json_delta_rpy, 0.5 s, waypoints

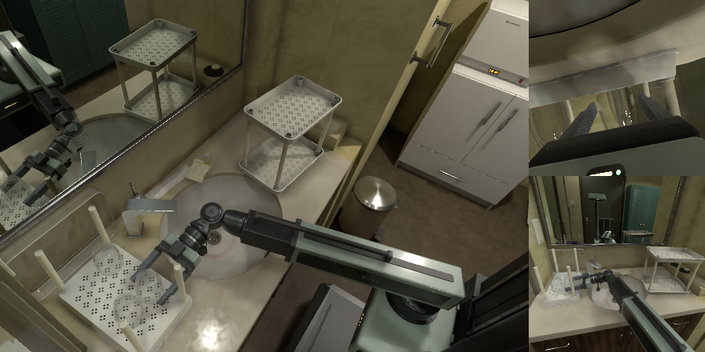R 682 422 904, 7 97 -21, -100 7 0, 88. Camera 331 621 1791, 26 -61 -75, -85 -51 12

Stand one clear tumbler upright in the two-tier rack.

{"arm": {"position": {"x": 1.0, "y": 1.8, "z": -0.6}, "rotation": {"roll": -0.1, "pitch": 0.0, "yaw": 0.1}, "grip": 0.44}}
